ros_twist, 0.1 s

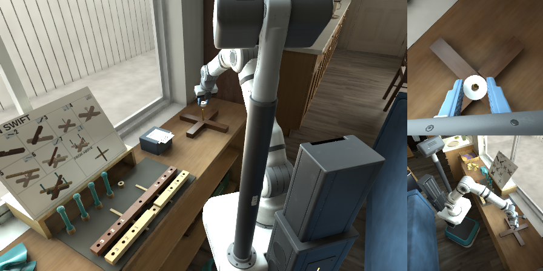R 730 59 144, 43 4 -90, 9 -100 0, 33. Base. Camera -459 363 773, 80 -20 -57, -25 -97 -1

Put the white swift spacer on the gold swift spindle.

twist: {linear: {x: 0.003, y: 0.003, z: -0.031}, angular: {x: 0.00, y: 0.00, z: 0.00}}
gripper: {position: 0.000}
cmd_vel: {linear: {x: 0.000, y: 0.000}, angular: {z: 0.00}}
